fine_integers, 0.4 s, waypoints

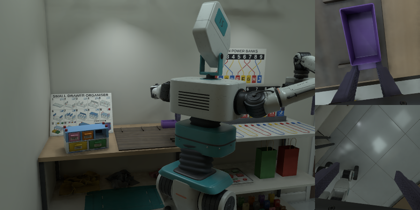R 419 -300 1138, 0 0 -100, 0 -100 0, 128. L 525 549 904, 0 0 -100, 57 82 0, 39. Base. Camera -1054 -691 1416, 72 66 -19, 68 -74 1
41943,-30028,113796,-31412,2,-3,12800,52501,54929,90374,-9406,-29969,11,3883,0,0,0

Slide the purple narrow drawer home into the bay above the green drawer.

41947,-30028,113796,-31412,1,-3,12800,51975,54757,92831,-9941,-29797,11,43,0,1,1
